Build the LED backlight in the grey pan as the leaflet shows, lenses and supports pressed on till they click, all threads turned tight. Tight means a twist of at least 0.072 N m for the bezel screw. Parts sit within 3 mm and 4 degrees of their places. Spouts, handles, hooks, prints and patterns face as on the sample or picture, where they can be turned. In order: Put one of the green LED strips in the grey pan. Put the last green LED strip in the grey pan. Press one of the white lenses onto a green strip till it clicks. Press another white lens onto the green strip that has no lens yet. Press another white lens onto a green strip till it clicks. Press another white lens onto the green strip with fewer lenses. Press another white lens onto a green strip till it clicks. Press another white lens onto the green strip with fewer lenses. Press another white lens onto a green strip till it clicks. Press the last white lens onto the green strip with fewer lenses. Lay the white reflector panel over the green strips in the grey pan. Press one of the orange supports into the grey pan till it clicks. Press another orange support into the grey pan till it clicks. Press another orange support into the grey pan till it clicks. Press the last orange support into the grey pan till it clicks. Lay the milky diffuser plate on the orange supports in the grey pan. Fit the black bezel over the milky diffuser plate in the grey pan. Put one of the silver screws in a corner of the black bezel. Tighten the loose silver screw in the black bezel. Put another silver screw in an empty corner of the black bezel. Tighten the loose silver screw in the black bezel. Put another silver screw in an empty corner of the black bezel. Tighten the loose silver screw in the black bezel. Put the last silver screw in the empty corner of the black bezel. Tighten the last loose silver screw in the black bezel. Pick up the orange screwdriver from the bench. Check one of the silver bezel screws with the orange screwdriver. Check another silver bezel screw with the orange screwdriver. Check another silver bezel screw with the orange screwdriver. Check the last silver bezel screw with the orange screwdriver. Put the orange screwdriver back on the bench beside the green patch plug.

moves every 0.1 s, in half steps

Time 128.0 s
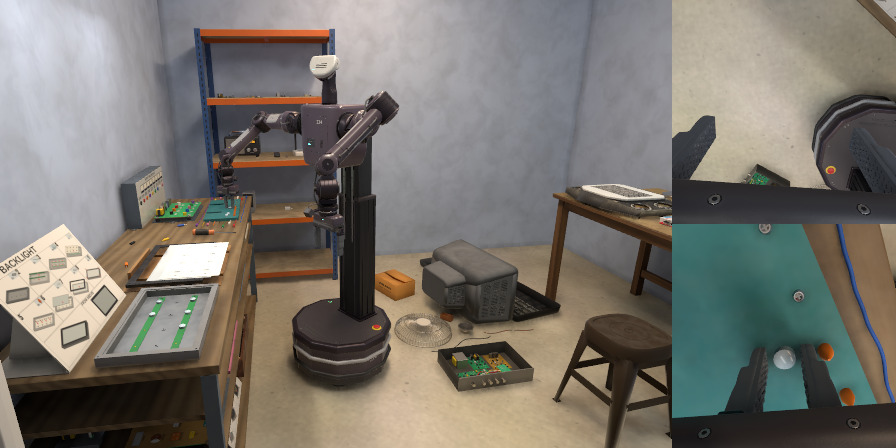C517 R348661849501600500598499479027e405541847 L492634601500600500436500577110e541517634

hold
R503498500502500501481
R503498500
hold
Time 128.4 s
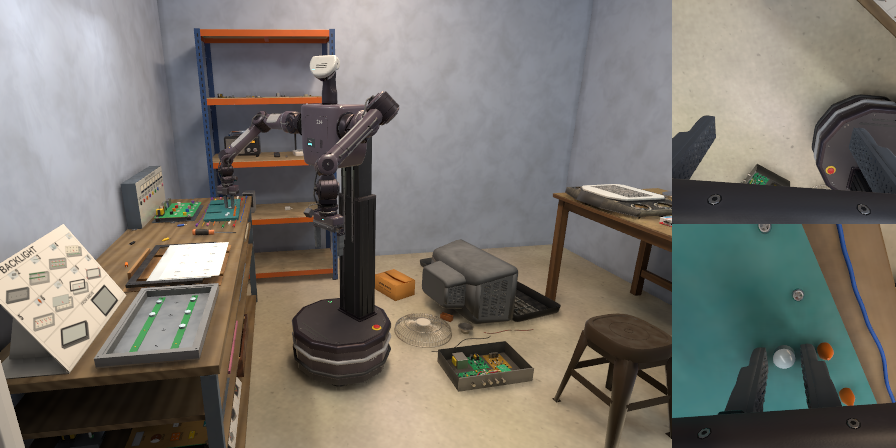C517 R348661849500600500598500479027e405541847 L492634601500600500436500577110e541517634

hold
R503498500
hold
R503496500
R503482500
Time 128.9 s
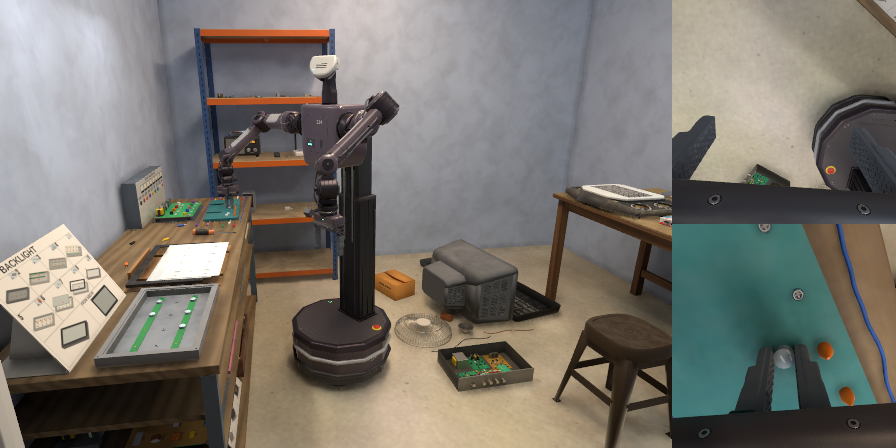C517 R348660849500600500598500479017e405541847 L492634601500600500436500577110e541517634

R501468498499498502500
R498460482499496502500
R493460461500492500500
R486472444501488498500
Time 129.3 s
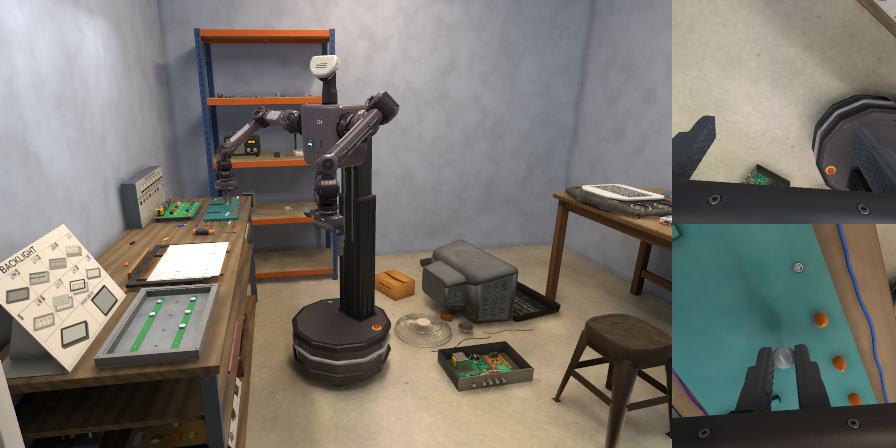C517 R346652843500600500599500483017e405535847 L492634601500600500436500577110e541517634

R485488435498486499500
R489498446498490499500
R492498463500492500500
R497498483
